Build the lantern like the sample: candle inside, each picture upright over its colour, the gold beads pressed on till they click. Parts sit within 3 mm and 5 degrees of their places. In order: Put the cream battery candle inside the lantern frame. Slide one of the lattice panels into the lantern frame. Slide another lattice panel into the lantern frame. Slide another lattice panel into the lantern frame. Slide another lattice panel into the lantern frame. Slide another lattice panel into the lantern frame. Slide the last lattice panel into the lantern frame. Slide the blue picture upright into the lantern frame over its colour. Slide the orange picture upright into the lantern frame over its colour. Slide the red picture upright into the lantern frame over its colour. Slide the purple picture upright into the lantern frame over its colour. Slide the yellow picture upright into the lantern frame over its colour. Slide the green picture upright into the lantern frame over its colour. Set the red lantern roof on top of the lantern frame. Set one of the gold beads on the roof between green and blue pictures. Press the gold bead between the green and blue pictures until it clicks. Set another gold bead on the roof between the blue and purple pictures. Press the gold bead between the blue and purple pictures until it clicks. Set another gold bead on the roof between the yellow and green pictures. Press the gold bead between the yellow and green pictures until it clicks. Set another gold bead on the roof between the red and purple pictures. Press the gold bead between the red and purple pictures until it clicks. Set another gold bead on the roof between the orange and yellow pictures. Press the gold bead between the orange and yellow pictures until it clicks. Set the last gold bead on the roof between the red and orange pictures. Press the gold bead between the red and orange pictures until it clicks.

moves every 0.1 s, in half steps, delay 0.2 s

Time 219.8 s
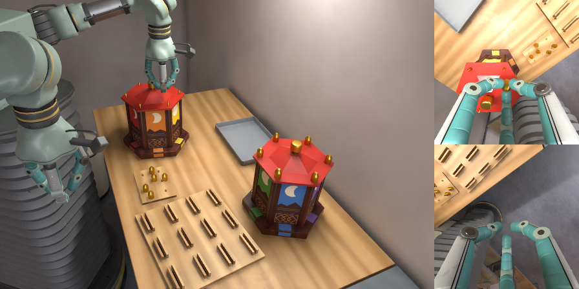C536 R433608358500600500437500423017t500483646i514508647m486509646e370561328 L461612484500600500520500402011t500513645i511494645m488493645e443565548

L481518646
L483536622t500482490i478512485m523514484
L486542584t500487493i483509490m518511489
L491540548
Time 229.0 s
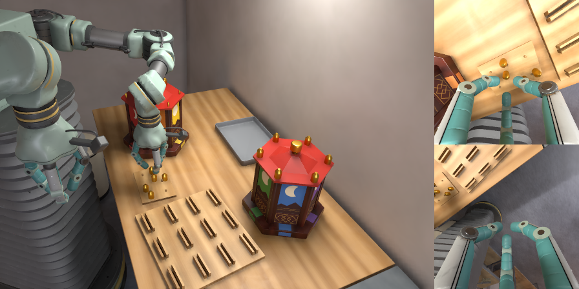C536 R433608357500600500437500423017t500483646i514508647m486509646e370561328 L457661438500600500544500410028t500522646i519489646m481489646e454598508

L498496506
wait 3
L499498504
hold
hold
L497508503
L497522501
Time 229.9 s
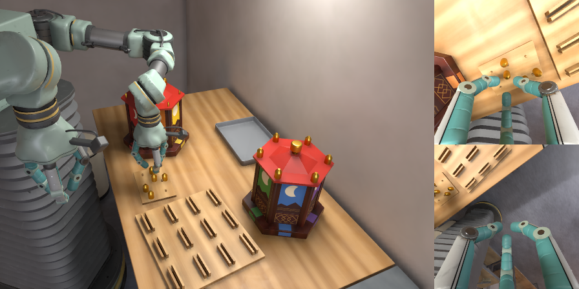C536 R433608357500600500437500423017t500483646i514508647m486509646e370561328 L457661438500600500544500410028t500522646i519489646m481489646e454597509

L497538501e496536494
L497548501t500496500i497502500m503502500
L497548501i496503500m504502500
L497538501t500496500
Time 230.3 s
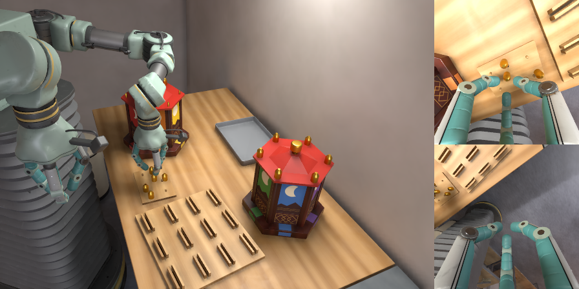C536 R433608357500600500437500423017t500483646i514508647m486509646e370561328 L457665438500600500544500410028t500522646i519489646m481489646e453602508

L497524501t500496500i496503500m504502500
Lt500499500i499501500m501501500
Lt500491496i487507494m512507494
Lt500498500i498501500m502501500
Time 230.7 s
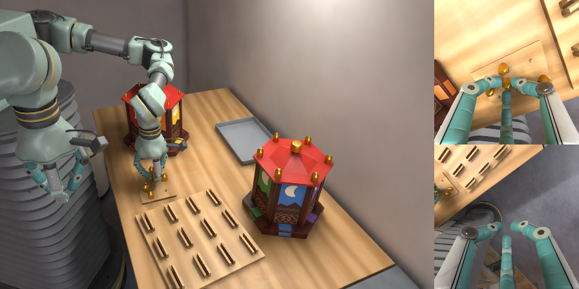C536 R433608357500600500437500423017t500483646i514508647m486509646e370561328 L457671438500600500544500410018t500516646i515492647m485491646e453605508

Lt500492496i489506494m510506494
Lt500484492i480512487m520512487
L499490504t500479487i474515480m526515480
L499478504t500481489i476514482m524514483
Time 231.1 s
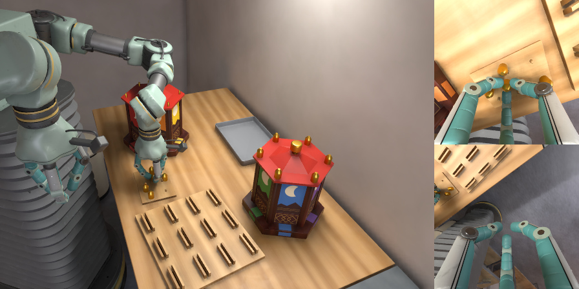C536 R433608357500600500437500423017t500483646i514508647m486509646e370561328 L457671438500600500544500410012t500514646i512493646m487493646e453605508

L499452504
L497422508t500481489i476513482
L493390519t500480488i475514481m525514481
L488366538m526515481
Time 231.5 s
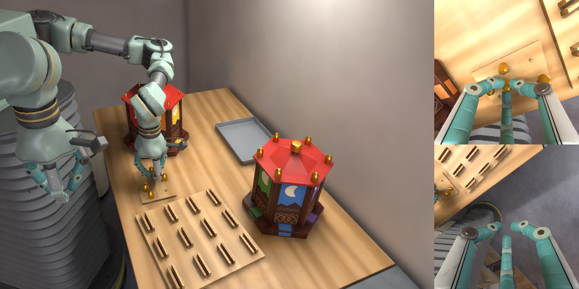C536 R433608357500600500437500423017t500483646i514508647m486509646e370561328 L457666438500600500544500410011t500513645i511494645m488493645e453601509

L484352556i474514480m526515480
L480346567t500479487i473515479m527515479
L477354568502498501500
L479372565
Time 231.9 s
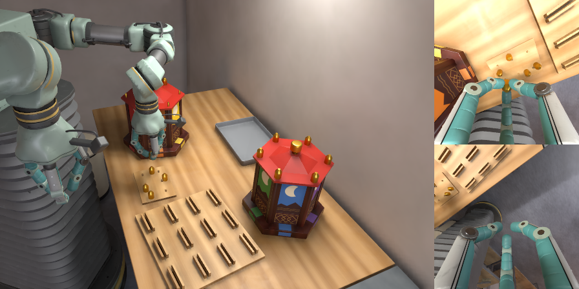C536 R433608357500600500437500423017t500483646i514508647m486509646e370561328 L455646444500600500544500410010t500513645i511494645m488493645e454586516

L477390570e485436558
L473406586t500478487i472515478m528516478
L467414607
L462420629
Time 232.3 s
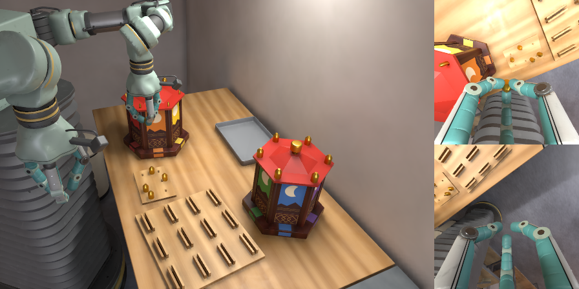C536 R433608357500600500437500423017t500483646i514508647m486509646e370561328 L452626455500600500545500411010t500513645i511494645m488493645e452574526

L459428643
L456444650
L455468654
L453496653t500479487i473515479m527516479
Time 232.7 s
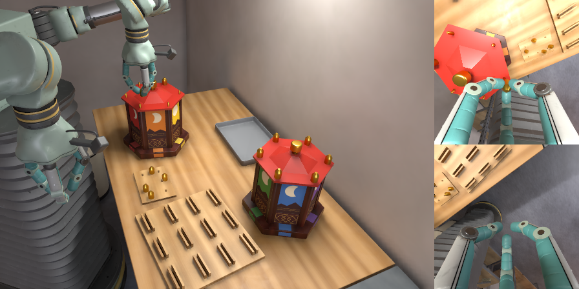C536 R433608358500600500437500423017t500483646i514508647m486509646e370561328 L446612478500600500545500411010t500513645i511494645m488493645e444568547

L458520640
L462538616
L473542582
L484540545
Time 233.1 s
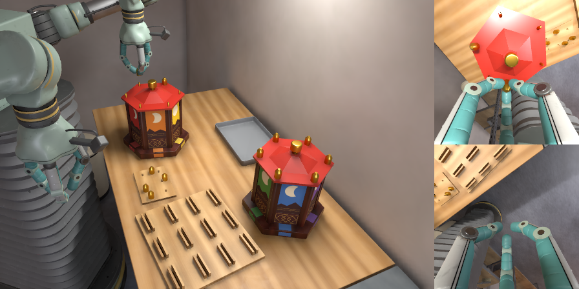C536 R433608358500600500437500423017t500483646i514508647m486509646e370561328 L439614501500600500545500411010t500513645i511494645m488493645e431571569

L493532519
L497520503
L498510499
hold
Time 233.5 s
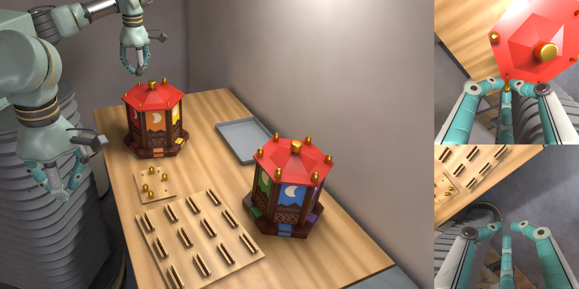C536 R433608358500600500437500423017t500483646i514508647m486509646e370561328 L437620507500600500545500411010t500513645i511494645m488493645e427575575

hold
hold
hold
hold
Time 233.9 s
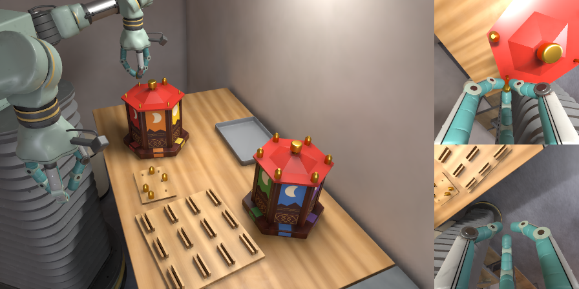C536 R433608358500600500437500423017t500483646i514508647m486509646e370561328 L437620507500600500545501411010t500513645i511494645m488493645e427575575

L498498499
L499498497
hold
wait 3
L496500499i472514478
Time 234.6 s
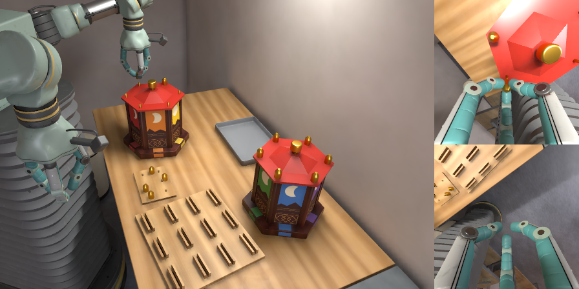C536 R433608358500600500437500423017t500483646i514508647m486509646e370561328 L437620507500600500545501411010t500513645i511494645m488493645e427575574

L496504499
L498508499
L497510501
L497510501
L497510501
L498510499
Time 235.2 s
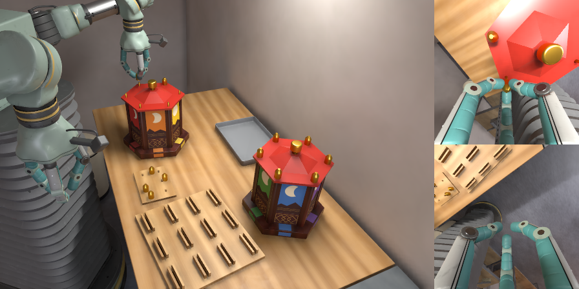C536 R433608358500600500437500423017t500483646i514508647m486509646e370561328 L437622507500600500545501411010t500513645i511494645m488493645e427576575

L498512499
L497512501
L497512501
L497510501
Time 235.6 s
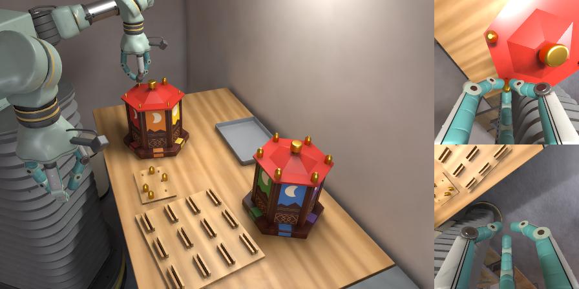C536 R433608358500600500437500423017t500483646i514508647m486509646e370561328 L437624506500600500545501411010t500513645i511494645m488493645e427577575

L497510501
L498508499m528516478
hold
L498502499
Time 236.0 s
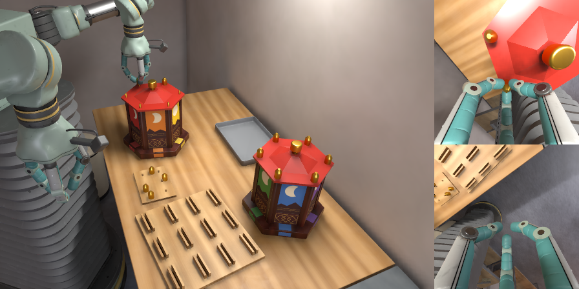C536 R433608358500600500437500423017t500483646i514508647m486509646e370561328 L437626507500600500545501411010t500513645i511494645m488493645e427578575

hold
hold
hold
Lt500484491i478512485m522513485
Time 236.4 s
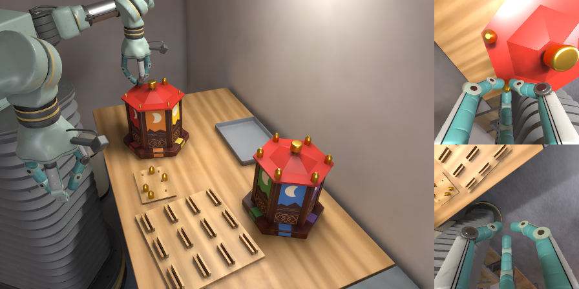C536 R433608358500600500437500423017t500483646i514508647m486509646e370561328 L437627506500600500545501411010t500513645i511494645m488493645e427579575

Lt500494497i492504496m508505496
Lt500501500i501500500m499500500
Lt500502500i502499500m498499500
Lt500503500i502499500m498499500
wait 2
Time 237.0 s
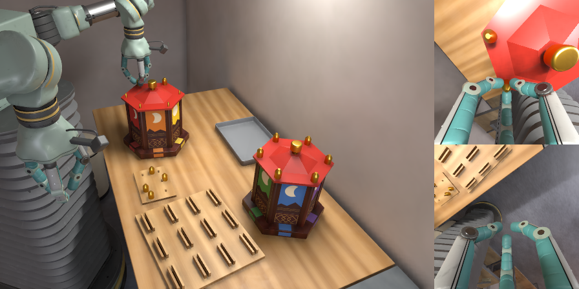C536 R433608358500600500437500423017t500483646i514508647m486509646e370561328 L437627506500600500545501411016t500516645i513492646m486492646e427579575

hold
L497496501i502499500
L497484501t500502500i503498500m498499500
L496474501499500497500t500499501i498501501m502501501
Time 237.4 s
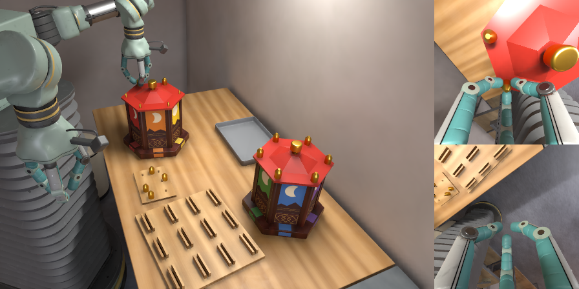C536 R433608358500600500437500423017t500483646i514508647m486509646e370561328 L437627506500600500545501411017t500517645i514492646m485492646e427579575

L496466501t500498501i498501501
L496466501t500498501
Lt500496501i496502500m504502500
Lt500496500i496502500m504502500
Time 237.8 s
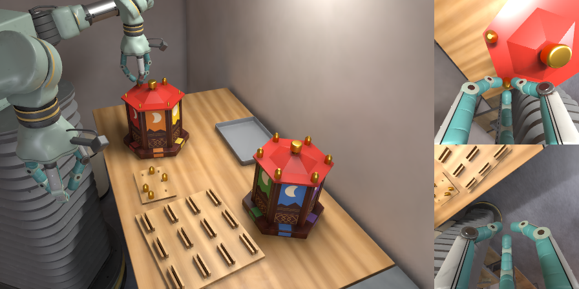C536 R433608358500600500437500423017t500483646i514508647m486509646e370561328 L437623507501600500545500411015t500516646i514492647m486492647e427577575

L498502499t500496500i496502500m504502500
L498512499t500495500i496503500m504503500
L498522499t500496500i495503500m504503500
L497526501t500495500m505503500
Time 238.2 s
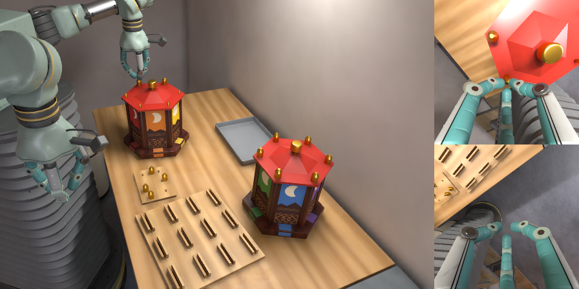C536 R433608358500600500437500423017t500483646i514508647m486509646e370561328 L437622506501600500545500411006t500511646i510494647m490494647e427576575

L497524501t500497500i499500500m501500500
L497524501t500495497i492505495m508504495
L497524501
Li491505495
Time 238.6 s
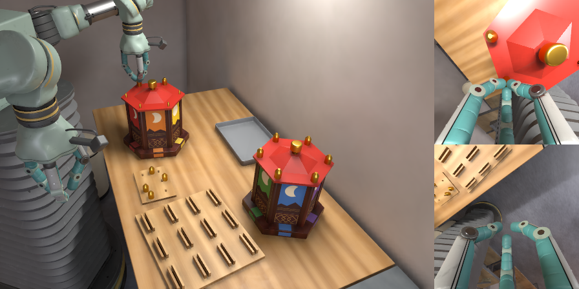C536 R433608358500600500437500423017t500483646i514508647m486509646e370561328 L437624506501600500545499411003t500508647i509495648m492495647e427578575

hold
hold
L497506501
L497490501
L499458497
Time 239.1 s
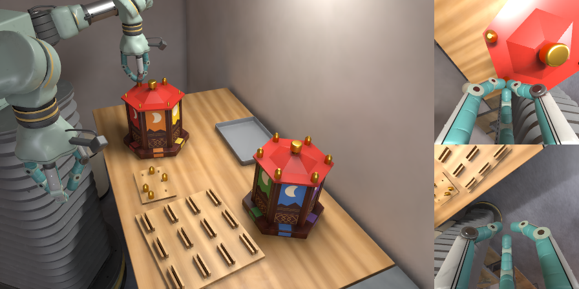C536 R433608358500600500437500423017t500483646i514508647m486509646e370561328 L437624506501600500545499411003t500508645i509495647m491495646e427578575

L502430490t500497499i493504497m506504497
L509420458t500501500i500500499m501500500
L517436425t500507501i506496501m494496501
L528460382t500514501i512493501m488493501
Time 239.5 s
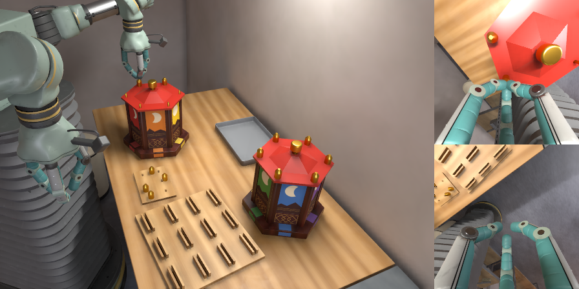C536 R434608358499600500437500423017t500483646i514508647m486509646e370561328 L438618506501600500545500411000t500507645i507496646m493496646e429573572

L538482354
L544508339499500502500
L542530337i504498500
L539554346499500502500t500501500
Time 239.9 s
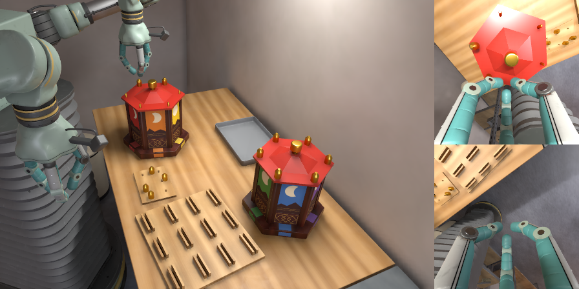C536 R433608358500600500437500423017t500483646i514508647m486509646e370561328 L443612487500600500545500411023t500520646i517490647m484490647e442568552

L535574357
L530596383
L525614409
L518634432
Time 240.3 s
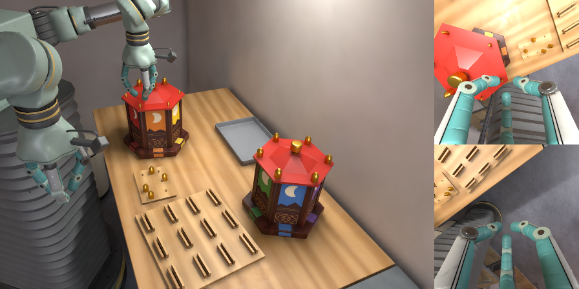C536 R433608357500600500437500423017t500483646i514508647m486509646e370561328 L450623459499600501545501411028t500522646i519489647m481489647e451573529

L515648446
L511644457
L507628469
L502598482
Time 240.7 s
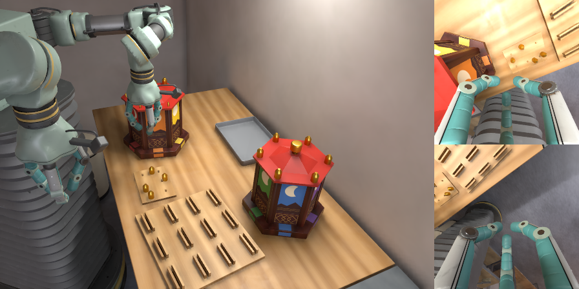C536 R433608358500600500437500423017t500483646i514508647m486509646e370561328 L453646449499600501545501411028t500522646i519489647m481489647e454588519

L500568494e497556490
L498540499
L499520502
hold
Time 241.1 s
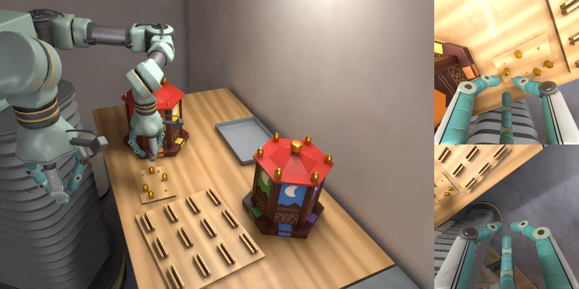C536 R433608357500600500437500423017t500483646i514508647m486509646e370561328 L454659446499600500545501411028t500522646i519489647m481489647e454598516

hold
hold
hold
hold
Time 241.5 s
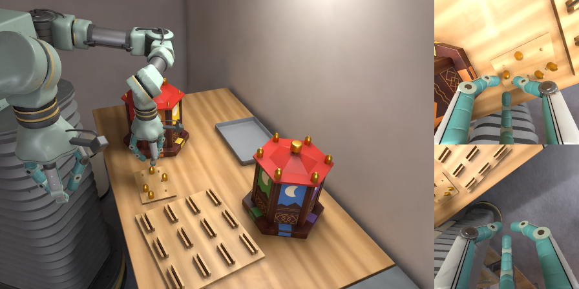C536 R433608357500600500437500423017t500483646i514508647m486509646e370561328 L454661446499600500545500411028t500522646i519489647m481489647e453599516

hold
L498498506
hold
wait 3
L497508503
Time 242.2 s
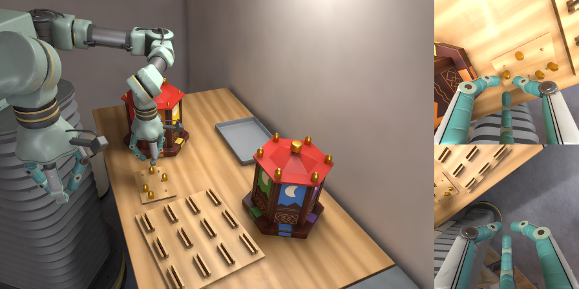C536 R433608357500600500437500423017t500483646i514508647m486509646e370561328 L454661446499600500545500411028t500522646i519489647m481489647e453599517

L497520503
L497538503
L499548504t500496500i496502500m504503500
L499548502t500495500m505503500
L499538502i496503500
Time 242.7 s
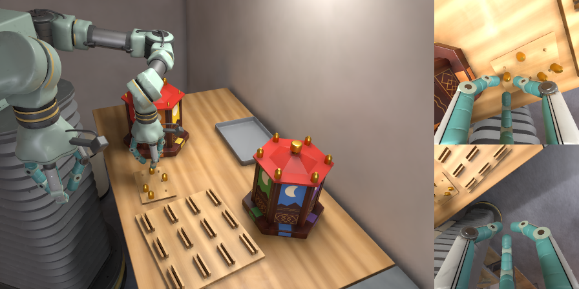C536 R433608357500600500437500423017t500483646i514508647m486509646e370561328 L454666447499600500545500410027t500521646i519489647m482489647e453602517

L497522501t500496500i496503500m504502500
Lt500491496i488507494m512507494
L497502503t500498500i497501500m502501500
Lt500492496i489506494m512507493
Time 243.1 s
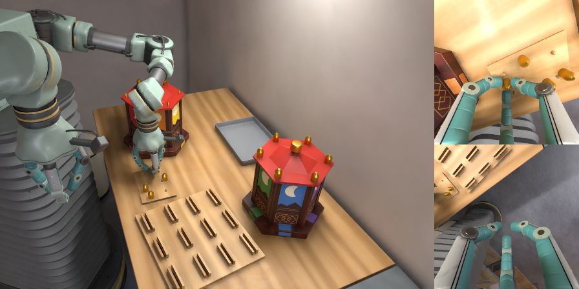C536 R433608357500600500437500423017t500483646i514508647m486509646e370561328 L454671447499600500545500411013t500515646i513493646m488493646e452605517

Lt500483491i479512486m522513485
Lt500479488i474515481m526515481
L499492502t500483491i479512486m521512486
L499480502t500485492i480511487
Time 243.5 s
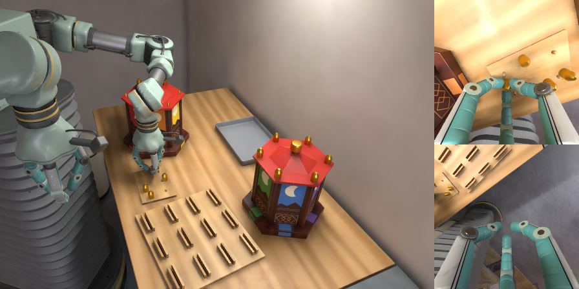C536 R433608357500600500437500423017t500483646i514508647m486509646e370561328 L454671447499600500545500411011t500514645i512494646m489493646e452605517

L499456504t500486492i481510488m519511487
L500426506t500487493i482509489m518511488
L503396514i483509489m517510489
L507368522
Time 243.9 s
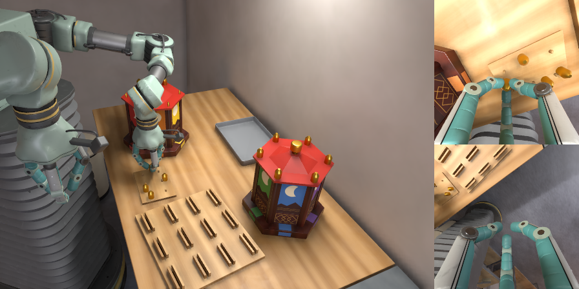C536 R433608357500600500437500423017t500483646i514508647m486509646e370561328 L454666447499600500545500411011t500514646i512494646m489493646e453602517

L510350531
L510340538
L512346543
L515362548
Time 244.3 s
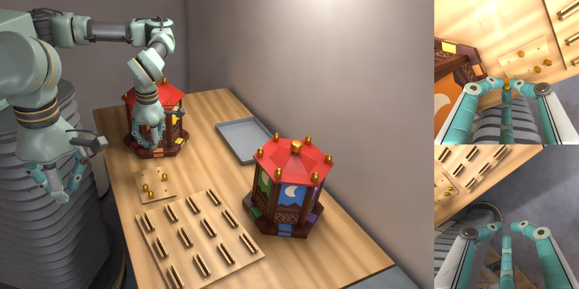C536 R433608357500600500437500423017t500483646i514508647m486509646e370561328 L456640452500600500545500411011t500514646i512494646m489493646e453586521

L519388558e484432543
L526412575
L536436600
L544450625
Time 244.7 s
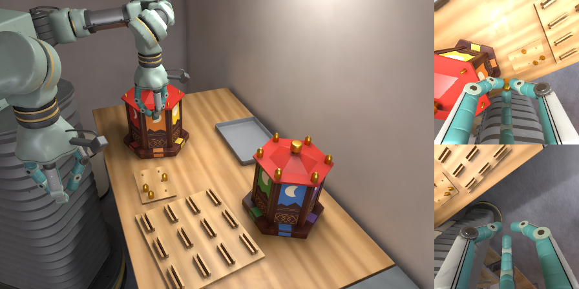C536 R433608357500600500437500423017t500483646i514508647m486509646e370561328 L459622461500600500545500411011t500514646i512494646m489493646e451573529

L549462641501500498500
L551470646
L546484632
L538500607
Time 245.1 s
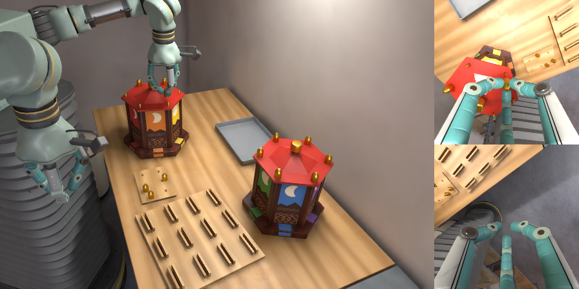C536 R433608358500600500437500423017t500483646i514508647m486509646e370561328 L468616483500600500545500411011t500514646i512494646m489493646e444569547

L525514573
L514522539
L505522517
L499516504
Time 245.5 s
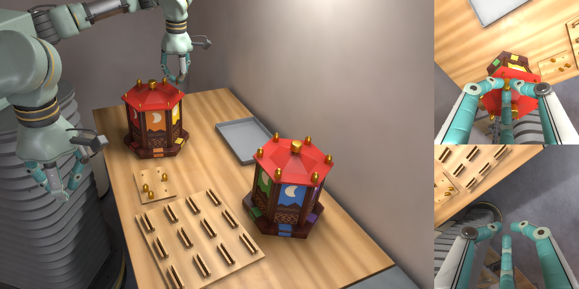C536 R433608358500600500437500423017t500483646i514508647m486509646e370561328 L472619495500600500545500411011t500514646i512494646m489493646e440570557

L497508501
hold
hold
hold
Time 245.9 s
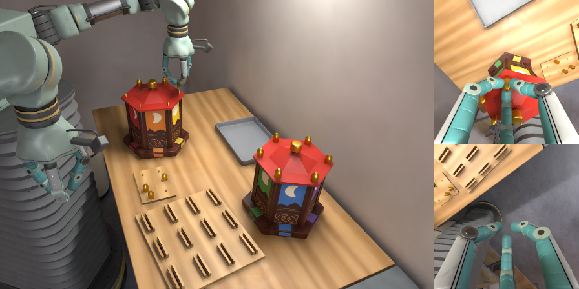C536 R433608358500600500437500423017t500483646i514508647m486509646e370561328 L472621495500600500545500411011t500514646i512494646m489493646e440571557

hold
L498498499
L497498497
hold
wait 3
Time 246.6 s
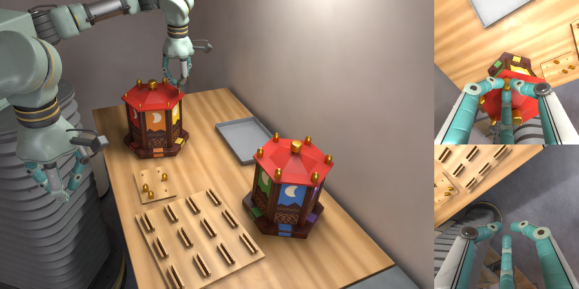C536 R433608358500600500437500423017t500483646i514508647m486509646e370561328 L472621495500600500545500411011t500514646i512494646m489493646e440571557

L497500501
L497504501499500502500
L495508502499500504500
L495510502
L497512501i483509490m516511489
L497512501
